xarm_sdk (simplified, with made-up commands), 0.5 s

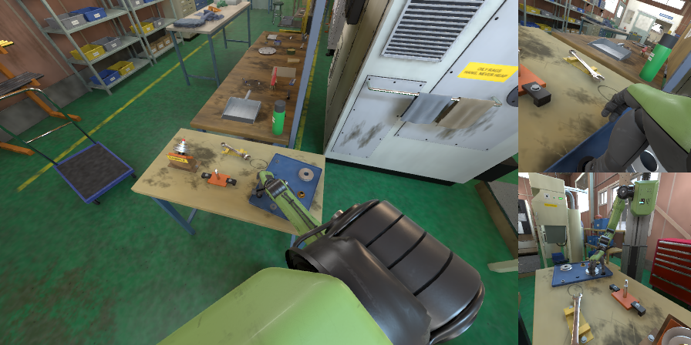R 500 -285 883, 24 14 -96, 85 -51 13, 72, tips 15 3 124, 23 90 126, 6 90 125, -10 40 66. Base. Head -32 54. Camera 113 -39 1614, 50 -31 -81, -53 -85 0
arm.set_servo_cartesian([500.0, -284.8, 883.3, 172.1, -13.8, 61.1])
arm.set_gripper_position(637)
arm.move_thumb(15.2, 3.4, 124.3)
arm.move_index(23.5, 90.4, 125.6)
arm.move_middle(6.0, 90.3, 125.3)
arm.move_ring(-9.7, 40.3, 66.2)
base.move(0.0, 0.0, 0.0)
head.move(-32.0, 53.6)

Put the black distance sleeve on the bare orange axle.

arm.set_servo_cartesian([476.1, -278.7, 906.0, 174.6, -8.9, 62.9])
arm.set_gripper_position(640)
arm.move_thumb(15.3, 3.2, 124.3)
arm.move_index(24.2, 90.9, 125.5)
arm.move_middle(6.0, 90.2, 125.3)
arm.move_ring(-9.7, 40.3, 66.8)
base.move(-0.1, 0.0, 0.0)
